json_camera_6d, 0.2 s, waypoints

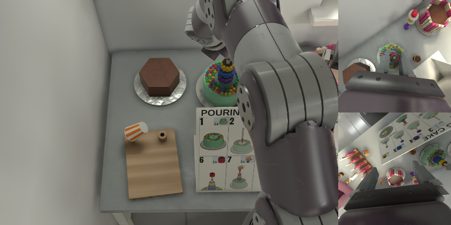R 366 -58 814, 4 49 87, -95 -26 18, 94. L 157 -161 1003, 39 10 91, 70 61 -37, 28. Base. Camera 1004, -3 -48 -87
{"right": {"position": [0.366, -0.058, 0.814], "rotation": [-0.316, 0.835, -0.452, -0.948, -0.259, 0.184], "gripper": 0.094}, "left": {"position": [0.157, -0.161, 1.003], "rotation": [0.597, -0.785, -0.168, 0.700, 0.611, -0.369], "gripper": 0.028}, "base": [0.000, 0.000, 0.000]}

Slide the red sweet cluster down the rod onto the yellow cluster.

{"right": {"position": [0.365, -0.058, 0.815], "rotation": [-0.316, 0.834, -0.452, -0.948, -0.259, 0.185], "gripper": 0.094}, "left": {"position": [0.157, -0.152, 1.022], "rotation": [0.596, -0.785, -0.169, 0.701, 0.611, -0.367], "gripper": 0.026}, "base": [0.000, 0.000, 0.000]}
